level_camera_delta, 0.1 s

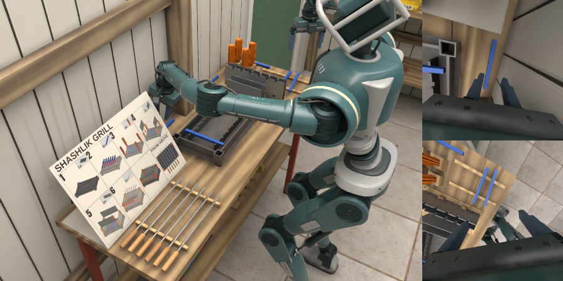R 388 817 1503, 0 100 0, 99 0 16, 110. L -182 945 1214, -18 98 10, -84 -21 50, 37. Base. Camera 1041, 0 67 75, 100 0 0

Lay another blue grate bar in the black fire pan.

R500500500 L497525502501498502500 B500500500
